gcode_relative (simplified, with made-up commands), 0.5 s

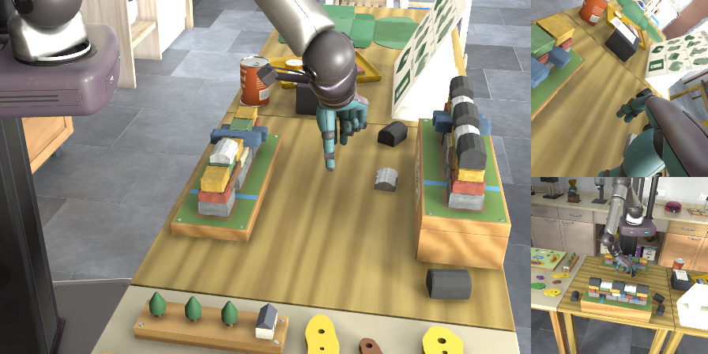R 536 -130 79, 8 -3 -100, 31 95 0, 81, tips 15 -2 124, 24 95 125, 6 95 125, -10 40 66, -22 39 59. Base. Camera 332 -1174 627, 7 87 -49, 100 -8 0

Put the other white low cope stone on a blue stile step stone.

G91 G1 X70.7 Y9.4 Z-21.5 A-0.9 B-1.8 C-1.2 S81.7
